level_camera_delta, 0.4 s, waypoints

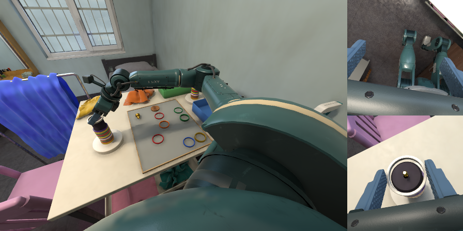R -326 315 359, -70 71 -12, -17 0 99, 57. L -391 147 -48, 0 100 0, 65 0 76, 110. Base. Head -50 41. Camera 490, 0 65 76, 100 0 0

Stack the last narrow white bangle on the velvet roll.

R501539500500500499493 L500500500 B500500500 E500500
